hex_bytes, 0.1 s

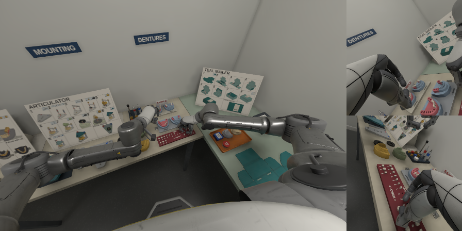R 77 640 421, -7 99 -12, -92 -2 40, 4, tips 17 36 122, 19 66 124, 7 47 80, -10 43 71. L -93 502 433, 16 85 49, -27 52 -81, 0, tips 18 -39 122, 19 -63 124, 7 -47 80, -11 -43 71. Base. Head -12 48. Camera 1525, 0 75 66, 100 0 0

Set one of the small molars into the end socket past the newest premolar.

7F780183B82F81C6E2F52800800800800800800800800800800800800800800800800800800FFF800800800800800800800800800800800800800800800800800
